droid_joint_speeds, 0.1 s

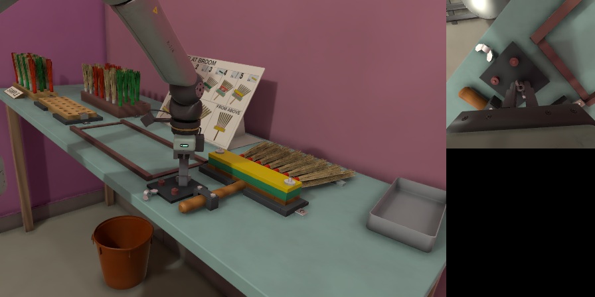R joints 3 46 36 102 -38 44 -126, 522 209 23, 0 0 -100, 2 100 0, 15. Torso joints 534. Camera 513 -521 373, 13 93 -34, 99 -11 8

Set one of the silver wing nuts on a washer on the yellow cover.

[0.09, -0.15, 0.12, -0.09, 0.16, 0.23, -0.07, 1.00, 0.000]
